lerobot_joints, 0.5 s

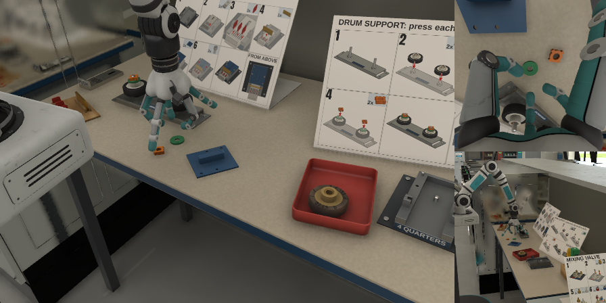R joints -1 36 120 1 24 -83, 499 6 907, 0 0 -100, 13 99 0, 46, tips 0 -31 133, 112 -36 129, 18 25 133, -18 25 133, -111 -36 131. Torso joints 787. Camera -155 -517 1402, 71 41 -58, 47 -88 -6
{"j1.pos": -0.6, "j2.pos": 36.4, "j3.pos": 120.1, "j4.pos": 0.8, "j5.pos": 23.6, "j6.pos": -82.7, "grip.pos": 29, "thumb_x.pos": 0.0, "thumb_y.pos": -30.7, "thumb_z.pos": 132.6, "index_x.pos": 112.2, "index_y.pos": -36.5, "index_z.pos": 129.5, "middle_x.pos": 18.0, "middle_y.pos": 25.1, "middle_z.pos": 132.5, "ring_x.pos": -18.3, "ring_y.pos": 25.2, "ring_z.pos": 132.5, "little_x.pos": -111.2, "little_y.pos": -36.3, "little_z.pos": 130.7, "t1.pos": 786.6}

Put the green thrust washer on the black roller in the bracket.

{"j1.pos": -0.6, "j2.pos": 37.9, "j3.pos": 119.7, "j4.pos": 0.6, "j5.pos": 22.4, "j6.pos": -82.4, "grip.pos": 29, "thumb_x.pos": 0.0, "thumb_y.pos": -30.7, "thumb_z.pos": 132.1, "index_x.pos": 112.0, "index_y.pos": -36.0, "index_z.pos": 129.8, "middle_x.pos": 17.3, "middle_y.pos": 24.9, "middle_z.pos": 131.9, "ring_x.pos": -18.3, "ring_y.pos": 25.4, "ring_z.pos": 132.5, "little_x.pos": -113.2, "little_y.pos": -37.2, "little_z.pos": 128.7, "t1.pos": 786.7}
